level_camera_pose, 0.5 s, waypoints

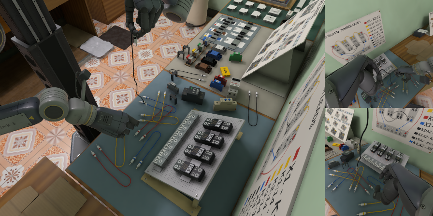R -144 602 390, 18 90 38, 94 -5 -34, 10, tips 17 30 107, 17 65 108, 6 43 74, -10 40 66, -21 39 60. L -85 339 483, -28 93 -23, -64 0 77, 0, tips 18 -39 106, 19 -50 108, 7 -45 63, -10 -43 56, -22 -42 51. Base. Camera 734, -4 80 59, 100 5 0
R464650347518590538594495466010t500500500i500500500m500500500r500500500l500500500 L479585371472593477436500577000t500500500i500500500m500500500r500500500l500500500 B500500500

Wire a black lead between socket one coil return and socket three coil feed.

R476648365532581549593485466010i500499500l500500499 Lt501490495i502509494
